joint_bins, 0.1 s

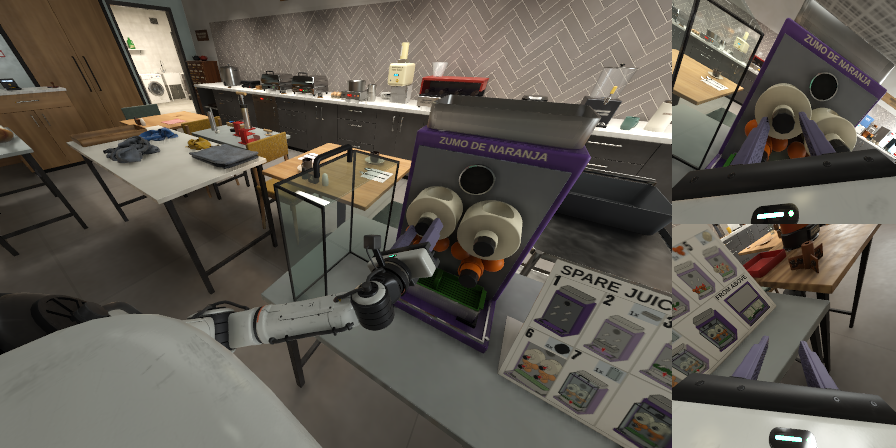R joints -24 26 -14 127 144 70 99, 404 -373 70, 69 -49 -53, -72 -55 -43, 56. L joints 21 28 -42 115 -41 -58 107, 612 179 285, 100 8 0, 6 -77 64, 56. Torso joints 395. Base. Head 40 36. Camera 137 56 620, 62 52 -59, 64 -77 0

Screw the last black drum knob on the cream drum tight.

128 128 128 128 128 128 128 112 128 128 128 128 128 128 128 59 128 128 128 128 128 128
